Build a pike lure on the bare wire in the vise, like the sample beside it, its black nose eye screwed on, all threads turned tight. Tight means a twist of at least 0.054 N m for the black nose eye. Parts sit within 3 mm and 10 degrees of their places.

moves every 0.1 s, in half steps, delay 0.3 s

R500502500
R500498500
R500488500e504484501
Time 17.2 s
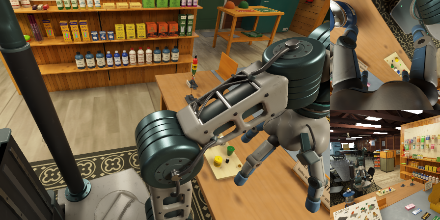C537 R561582320500600500464500593160t500407658i593500658m500593658r407500658e501554306

R500472500e501466501
R500458500e504454501
R499448501e509454503
R499450501e509456503
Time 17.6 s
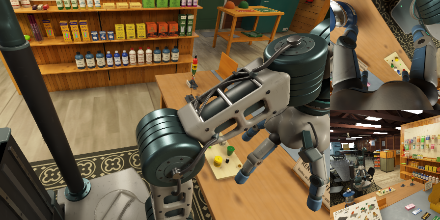C537 R562579320500600500464500593160t500407658i593500658m500593658r407500658e501551306

R500456500e506458503
R500460500e504458501
R500462500e501458501
R499462499e501456501
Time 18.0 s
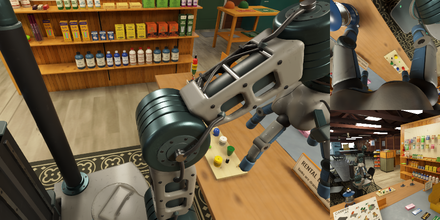C537 R561569320500600500464500593160t500407658i593500658m500593658r407500658e501544306

R499462499e501456501
R500464500e501456501
R500474500e499458499
R500488500e499474499
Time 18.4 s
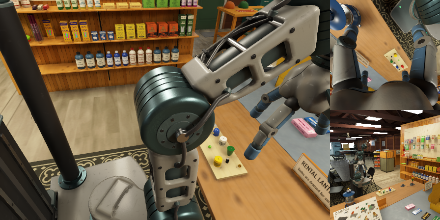C537 R561560320500600500464500593160t500407658i593500658m500593658r407500658e501535306

hold
hold
hold
B500500502
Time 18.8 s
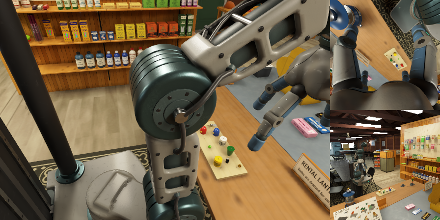C537 R561555320500600500464500593160t500407658i593500658m500593658r407500658e500527306

B500500507
B500500513
B500500519
B500500524
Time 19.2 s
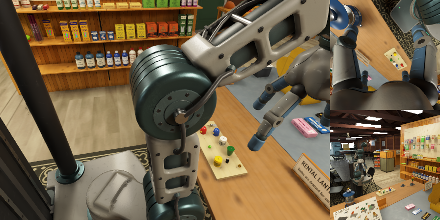C537 R561555320500600500464500593160t500407658i593500658m500593658r407500658e500527306

R500502503 B500500529
B500500534
B500500538
B500500543
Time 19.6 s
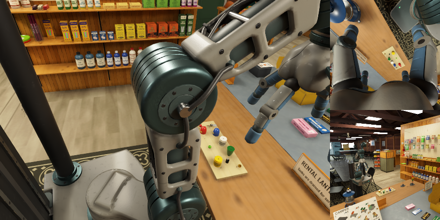C537 R561555328500600500457500591160t500407658i593500658m500593658r407500658e501527310

B500500547
B500500552
B500500556
B500500560
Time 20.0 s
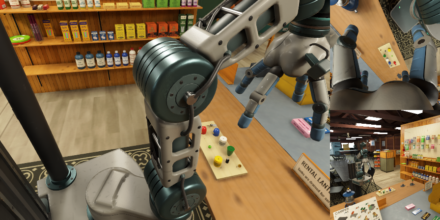C537 R559555340500600500448500585160t500407658i593500658m500593658r407500658e502527314

B500500564
B500500567
B500500571
B500500574
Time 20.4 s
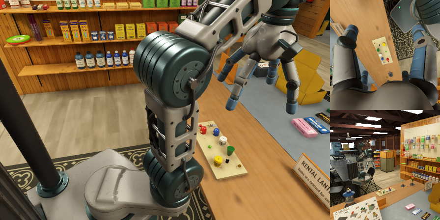C537 R554555358500600500434500575160t500407658i593500658m500593658r407500658e502527323

B500500577
R499502501 B500500579
B500500581
B500500582
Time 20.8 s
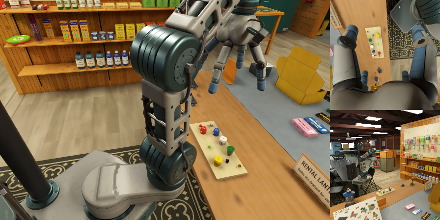C537 R543555379500600500419500559160t500407658i593500658m500593658r407500658e500527333

B500500584
B500500585
B500500586
B500500587
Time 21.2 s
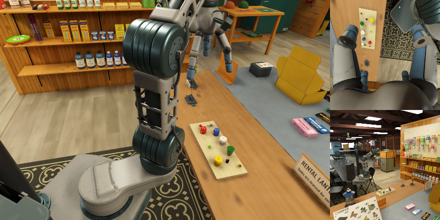C537 R525555400500600500407500537160t500407658i593500658m500593658r407500658e495527344

B500500587
B500500587
B500500586
B500500585
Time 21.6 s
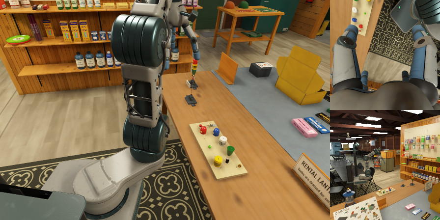C537 R498555417500600500400500509160t500407658i593500658m500593658r407500658e485527357

B500500583
B500500582
B500500580
B500500577
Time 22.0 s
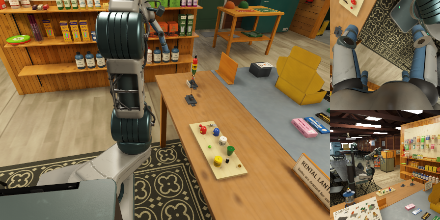C537 R475555425500600500401500486160t500407658i593500658m500593658r407500658e477527362

B500500575
B500500572
B500500569
B500500565
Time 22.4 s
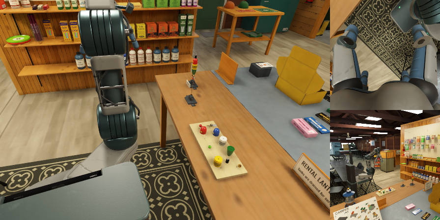C537 R449555428500600500407500463160t500407658i593500658m500593658r407500658e465527367

B500500562
B500500558
B500500553
B500500549
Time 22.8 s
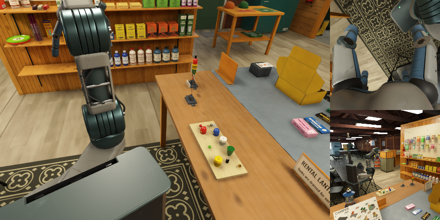C537 R424555424500600500418500443160t500407658i593500658m500593658r407500658e453527368

R503504500 B500500544
B500500540
B500500535
R500502500 B500500530
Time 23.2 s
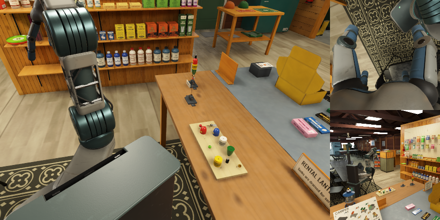C537 R410555419500600500427500432160t500407658i593500658m500593658r407500658e447527368

B500500525
B500500519
B500500514
R501502501 B500500509
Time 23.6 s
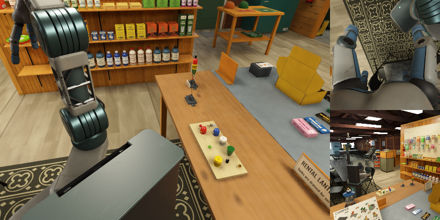C537 R400555414500600500434500425160t500407658i593500658m500593658r407500658e442527367

hold
B502500497
B505500489
B509500480
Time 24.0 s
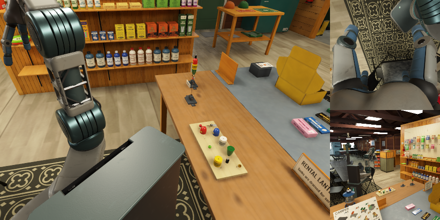C537 R397555412500600500437500422160t500407658i593500658m500593658r407500658e439527366

R500504500 B513500471
B517499463
R501504501 B521499456
B524499451
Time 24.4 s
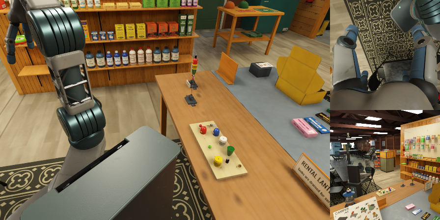C537 R398555416500600500434500425160t500407658i593500658m500593658r407500658e439527368

B527499445
R500502500 B530498438
B533498433
B535498430
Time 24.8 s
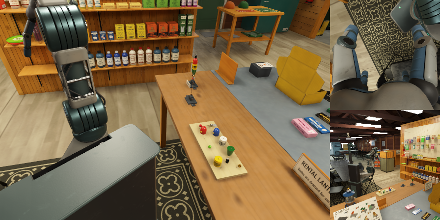C537 R407555431500600500423500436160t500407658i593500658m500593658r407500658e439527378

B536497426
B538497421
B539497421
B540497420
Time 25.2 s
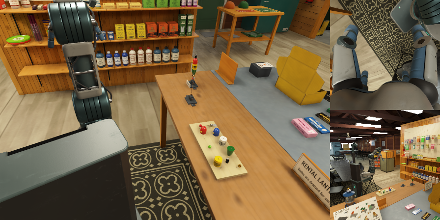C537 R419555447500600500412500452160t500407658i593500658m500593658r407500658e441527387

B540497418
B540497419
B539497420
B538497422
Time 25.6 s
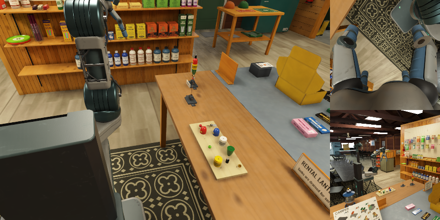C537 R440555463500600500403500475160t500407658i593500658m500593658r407500658e446527400

B537497425
B535497429
B533497433
B531498439
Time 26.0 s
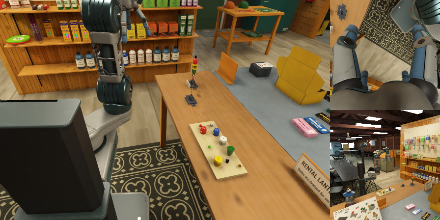C537 R466555475500600500400500502160t500407658i593500658m500593658r407500658e456527414

B528498445
B525498450
B521498456
B518499465
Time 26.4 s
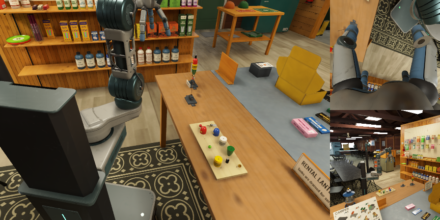C537 R485555479500600500402500519160t500407658i593500658m500593658r407500658e463527420

B514499472
B510499478
B506499485
R497502500
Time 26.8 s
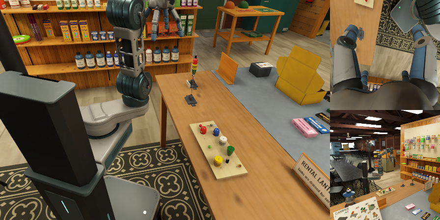C537 R498555480500600500405500531160t500407658i593500658m500593658r407500658e470527424

hold
hold
hold
hold
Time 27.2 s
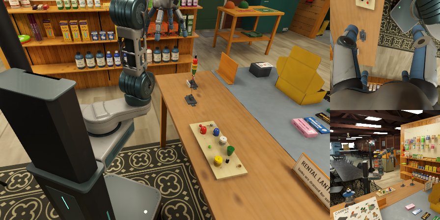C537 R501555480500600500406500534160t500407658i593500658m500593658r407500658e472527425

hold
B500500500
Ri505500498r495500498
Ri515500493r485500493
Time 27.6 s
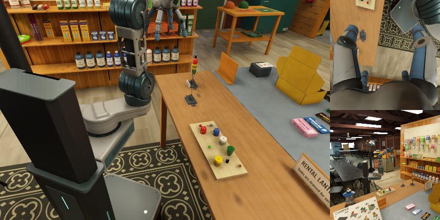C537 R501555480500600500406500535160t500407658i593500658m500593658r407500658e472527425

Ri525500485r475500485
hold
Ri514500490r486500490
Ri510500492r490500492
hold
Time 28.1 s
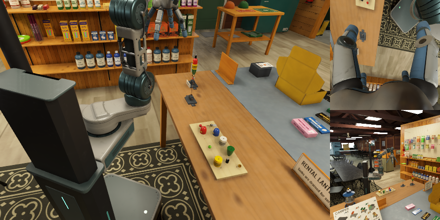C537 R501555480500600500406500535160t500407658i607500651m500593658r393500651e472527425

hold
R507516496500508500500t500506500m500494500
R515530490500516500500t500512500m500488500
R523548486500526500500t500511500m500489500
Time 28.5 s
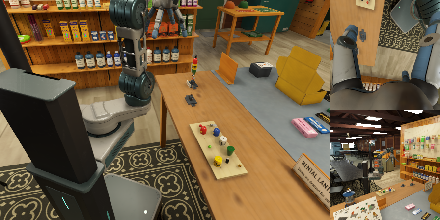C537 R501555480500600500406500535160t500407658i623500639m500593658r377500639e472527425

R525562483500534500500t500511499m500489499
R527572481500538500500t500511500m500489500
R528570480500538500500t500511500m500489500
R527556484501530499500t500512500m500488500
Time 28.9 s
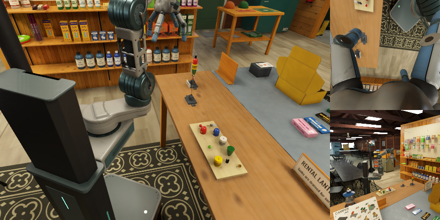C537 R505562478500600500412500547144t500419658i624500638m500582658r376500638e470527421

R521538487501522499500t500511500m500489500
R511520491500512500500t500512500m500489500
Rt500512500m500489500
Rt500512500m500489500
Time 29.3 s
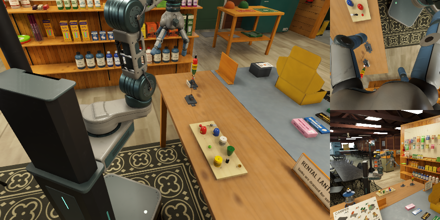C537 R510575475500600500426500567116t500434658i624500638m500568658r376500638e469528418

Rt500512499m500488500
Rt500512488m500488498
Rt500512480m500488489
Rt500513474m500488481
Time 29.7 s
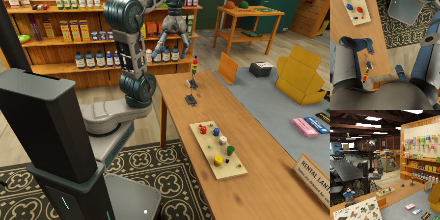C537 R511576474500600500428500570087t500449658i624500638m500555658r376500638e469528417

R500504500t500511482m500487473
Rt500510490m500488479
Rt500509497m500489488
Rm500491495
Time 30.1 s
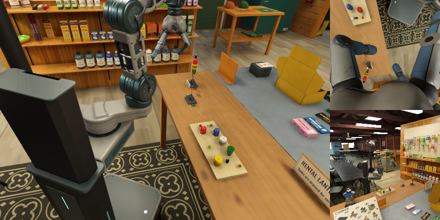C537 R511576474500600500428500570058t500464638i624500638m500541648r376500638e469528417

Rt500504499m500493498
Rt500501500m500499499
R506506497500502500500t500504497i498500501m500494496r501500501
R517514491500508500500t500502499i499500500m500497498r501500500
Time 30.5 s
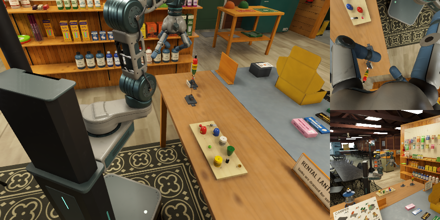C537 R511576474500600500428500570031t500477628i624500638m500526628r376500638e469528417

R528530483500510500500t500504497i496500503m500493496r503500502
R538550476500510500500t500498502i502500499m500500502r499500499
R545572471500522500500t500498502i501500499
R549588470500546500500i502500498
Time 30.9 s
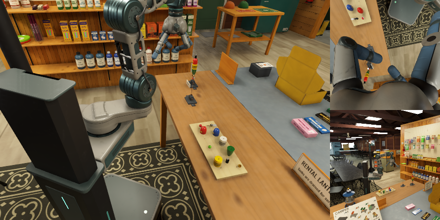C537 R513577473500600500430500571023t500479626i622500639m500522625r377500639e469528417

R551596468501562499500i501500499
R551598468500566497500
R548600469500568497500
R548602469500568500500
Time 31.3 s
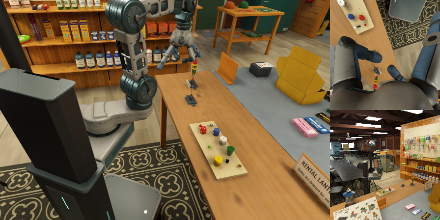C537 R522591467499600500444500583024t500478627i623500639m500521627r376500638e471527417

R546602470500568500500
R546602473500568497500
R545604474500568497500
R542604474500568497500
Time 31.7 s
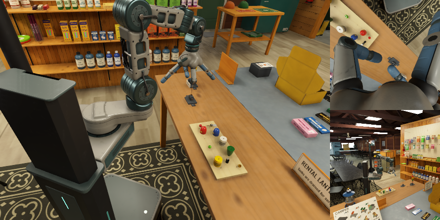C537 R532611461499600500489500599024t500478628i624500638m500522627r376500638e476527421

R542604474500568497500
R541606476499568496500
R538600478497568494500
R532588481494568492500
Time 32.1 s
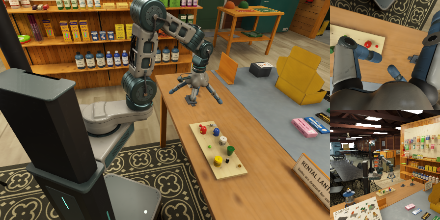C537 R542635454499600500544500590025t500478628i624500638m500522627r376500638e493530429

R524570487493560493500
R517552491496546496500
R511534494500528497500
R506516497500512497500
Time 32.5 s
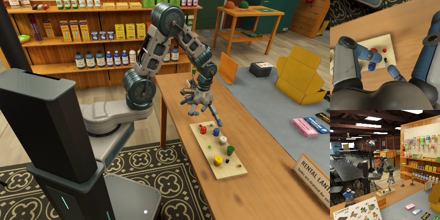C537 R549653450501600498577501563025t500478628i624500638m500522627r376500638e504535435

hold
R499502501500500500500
hold
R500504500
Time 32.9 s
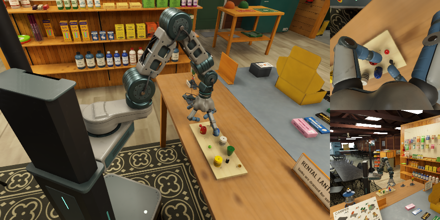C537 R552661449502600496590500544025t500478628i624500638m500522627r376500638e510538437

R503516503
R503532506
R503544503
R501548501
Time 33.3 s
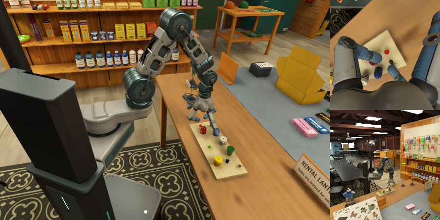C537 R552661449502600496590500543025t500478628i624500638m500522627r376500638e511539438

R501542501
R500534503
R499528501
R500526500
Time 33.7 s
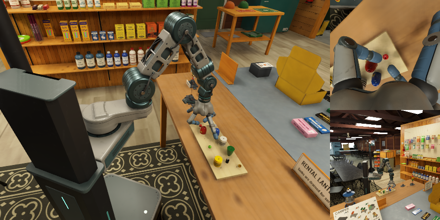C537 R552670450502600496590500544025t500478628i624500638m500522627r376500638e517544440

R500518500
Ri499500501
Rr502500502
Ri498500502r503500503
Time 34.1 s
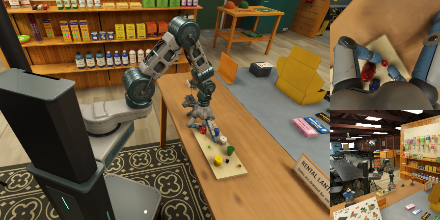C537 R552674450503600495590500544024t500478627i625500637m500522627r374500637e519546442

hold
Rt500504501i498500502m500496501r503500502
Rr502500502
Rt500504501m500496501
Rt500504501m500496501
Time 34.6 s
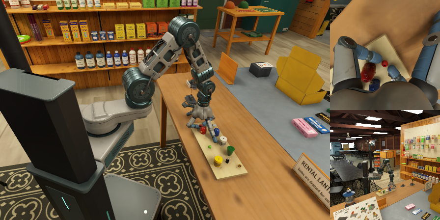C537 R552674450503600495590500544024t500478626i626500636m500522626r374500636e519546442

Rt500504501m500496501
Rt500504501m500496501
Rt500499500m500500501
Rt500499500i494500506m500499499r505500505
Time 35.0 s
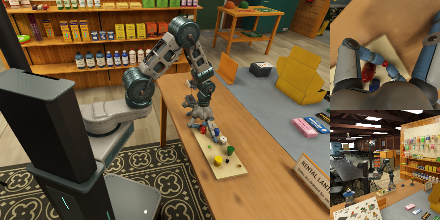C537 R552674450503600496590499544013t500484626i626500636m500517626r373500635e519546442

R499510499r507500507
R499500499t500501500
R499490499i493500507
R499482499i493500506r507500507
R499468501501500501500i493500506m500498499r508500506
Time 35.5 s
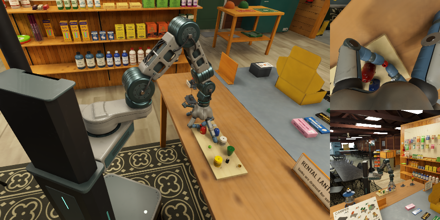C537 R552674450503600496590499544012t500484626i625500637m500516626r374500636e519546442

R500450506506500503500r506500505
R502430513507500504500i496500503r505500504
R499412521506500503500i498500501r506500504
R497404534503500503500r502500501
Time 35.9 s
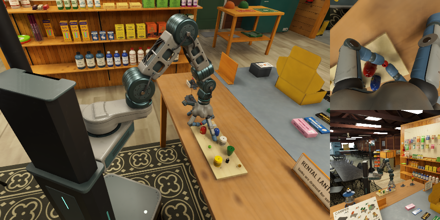C537 R552669450502600496590500544012t500485627i618500644m500516626r382500643e516543440

R496406544i497500502r501500500e442468491
R496412552i494500504r503500502
R495416559r505500503
R495420571
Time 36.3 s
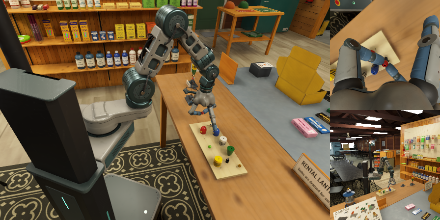C537 R552652454501600500590499544012t500485627i614500647m500515626r388500648e505535437

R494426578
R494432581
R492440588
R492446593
